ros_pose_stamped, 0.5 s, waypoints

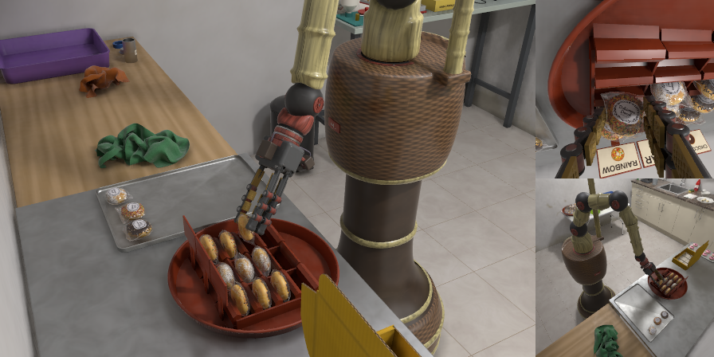R 617 347 83, 61 30 -73, -22 95 21, 46. Base. Camera 980 1226 778, -36 -77 -53, -90 43 -1
pose: {position: {x: 0.6168, y: 0.3468, z: 0.0830}, orientation: {x: -0.066, y: 0.929, z: 0.136, w: 0.338}}
gripper: {position: 0.0460}
base: {forward: 0.0000, left: 0.0000, turn_left: 0.000}

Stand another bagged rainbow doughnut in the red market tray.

pose: {position: {x: 0.6148, y: 0.3462, z: 0.0667}, orientation: {x: -0.072, y: 0.936, z: 0.137, w: 0.315}}
gripper: {position: 0.0671}
